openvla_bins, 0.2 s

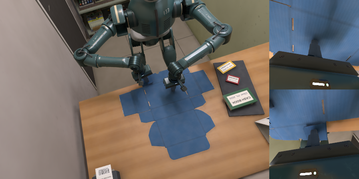R 77 -59 1108, 37 38 85, -89 41 20, 0. L 231 -2 1067, 13 48 87, -95 30 -2, 0. Base. Camera 971, -13 -48 -87

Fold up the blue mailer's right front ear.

128 128 129 128 128 128 1 128 128 128 128 128 128 0 128 128 128
